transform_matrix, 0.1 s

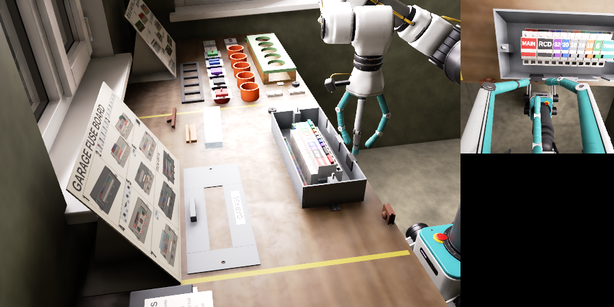R 482 59 100, -1 -1 -100, -47 -88 1, 40, tips 0 -26 200, 23 13 200, -23 13 199. Base. Camera 856 874 666, -6 -83 -56, -99 12 -6
matrix: 0.881 -0.473 -0.008 0.482 -0.473 -0.881 -0.010 0.059 -0.002 0.013 -1.000 0.100; gripper: 0.040; thumb: 0.000 -0.026 0.200; index: 0.023 0.013 0.200; middle: -0.023 0.013 0.199
base: 0.000 0.000 0.000

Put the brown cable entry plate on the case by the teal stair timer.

matrix: 0.997 -0.082 -0.009 0.478 -0.082 -0.997 -0.001 0.092 -0.009 0.001 -1.000 0.100; index: 0.023 0.013 0.199; middle: -0.024 0.014 0.199
